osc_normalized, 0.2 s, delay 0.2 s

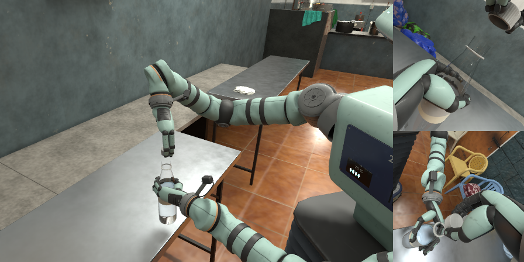R 496 -289 1009, 0 0 -100, 9 100 0, 25, tips 13 20 105, 20 57 106, 6 59 105. L 492 -315 885, -10 -98 -14, -99 11 0, 24, tips 13 -24 102, 17 -66 106, 3 -56 104. Camera 602 329 1390, -26 -85 -46, -96 27 4

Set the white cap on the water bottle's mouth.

[0.003, 0.002, -0.074, 0.000, 0.000, 0.000, 0.74, 0.000, 0.000, 0.000, 0.000, 0.000, 0.000, 0.000, 0.000, 0.000, 0.000, 0.000, 0.000, 0.000, 0.000, 0.000, 0.78, 0.000, 0.000, 0.000, 0.000, 0.000, 0.000, 0.000, 0.000, 0.000]
